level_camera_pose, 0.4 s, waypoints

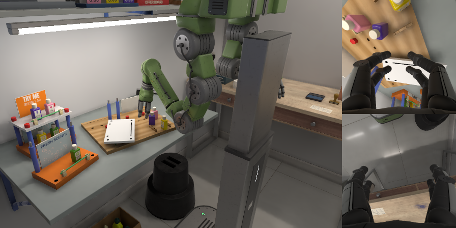R 643 551 1480, 0 100 0, -60 0 80, 126, tips 18 -74 147, 18 74 147, -18 74 147, -18 -74 147. L -132 554 1149, -18 97 13, 11 15 -98, 34, tips 18 25 146, 18 -25 146, -18 -25 146, -18 24 146. Base. Camera 677, 1 44 90, 100 -2 0
R661638620500600500440500580126t500500500i500500500m500500500r500500500 L467638537482597513511515402034t500500500i500500500m500500500r500500500 B500500500

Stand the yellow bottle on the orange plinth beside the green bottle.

L489638544500600500486500401034r500501500
